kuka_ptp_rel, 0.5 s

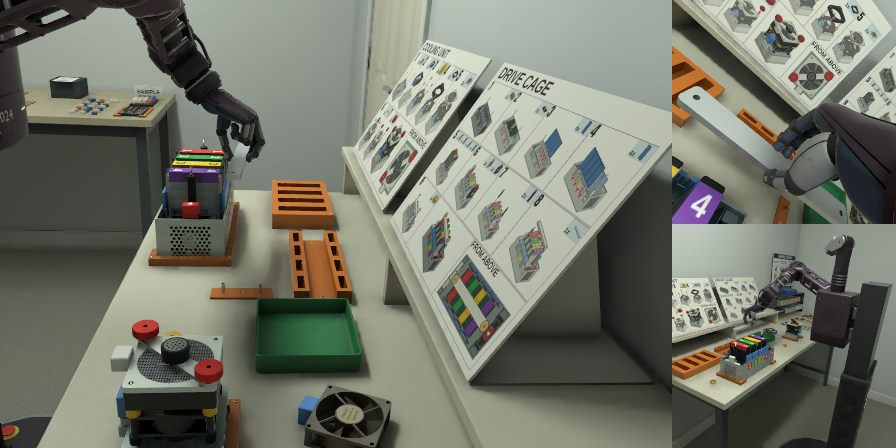R joints 117 15 -119 116 63 -70 111, 481 24 194, 6 -1 -100, 100 -3 6, 19, tips 13 21 105, 19 53 106, 5 53 105, -8 36 47, -19 35 43. Torso joints 650. Base. Camera 531 -954 458, 12 92 -37, 99 -10 6

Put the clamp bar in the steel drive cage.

PTP_REL {A1 3.72, A2 -15.50, A3 4.31, A4 -1.04, A5 8.33, A6 -3.69, A7 11.54}
GRIP(4.4)
SET_thumb({thumb_x -1.1, thumb_y 0.0, thumb_z -0.9})
SET_torso({t1 1.0})
